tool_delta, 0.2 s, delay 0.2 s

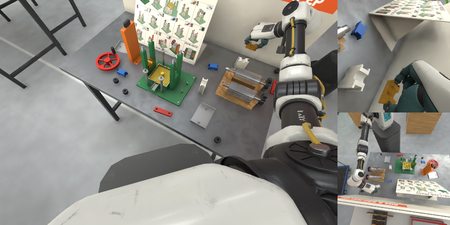R 425 490 617, 21 91 37, -87 0 49, 20, tips 15 22 124, 15 71 125, 7 45 63, -10 42 56, -22 42 51. Base. Camera 601, 1 90 44, 100 -1 0

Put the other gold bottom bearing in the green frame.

R490501479500500500485t501523494i503477493m500500501r500500500l501499500 B500500500
